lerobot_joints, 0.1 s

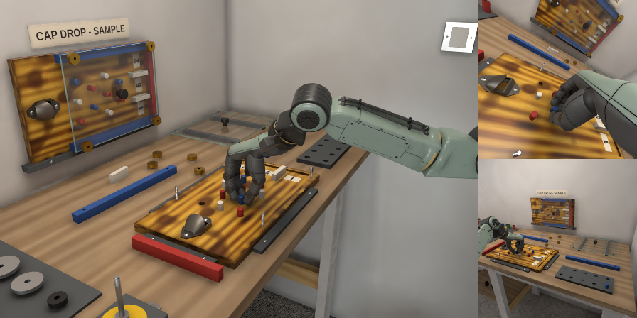R joints -62 0 108 -21 -73 38, 363 421 40, 2 10 -99, 91 42 6, 11, tips 20 40 148, 31 73 151, 8 66 150, -14 52 68. Torso joints 741. Base. Camera -375 684 455, 87 -30 -39, -32 -95 0
{"j1.pos": -62.1, "j2.pos": -0.2, "j3.pos": 108.3, "j4.pos": -21.1, "j5.pos": -72.9, "j6.pos": 38.5, "grip.pos": 9, "thumb_x.pos": 20.1, "thumb_y.pos": 40.0, "thumb_z.pos": 147.8, "index_x.pos": 30.5, "index_y.pos": 73.2, "index_z.pos": 150.7, "middle_x.pos": 7.9, "middle_y.pos": 66.3, "middle_z.pos": 149.8, "ring_x.pos": -13.6, "ring_y.pos": 52.1, "ring_z.pos": 68.3, "t1.pos": 741.2, "forward.pos": 0.0, "left.pos": 0.0, "turn_left.pos": 0.0}

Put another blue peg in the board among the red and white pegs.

{"j1.pos": -61.7, "j2.pos": 0.3, "j3.pos": 111.1, "j4.pos": -20.6, "j5.pos": -75.8, "j6.pos": 37.0, "grip.pos": 25, "thumb_x.pos": 19.8, "thumb_y.pos": 31.9, "thumb_z.pos": 148.6, "index_x.pos": 30.7, "index_y.pos": 79.0, "index_z.pos": 150.6, "middle_x.pos": 7.9, "middle_y.pos": 79.9, "middle_z.pos": 149.9, "ring_x.pos": -13.6, "ring_y.pos": 50.9, "ring_z.pos": 74.6, "t1.pos": 741.3, "forward.pos": 0.1, "left.pos": 0.0, "turn_left.pos": 0.0}
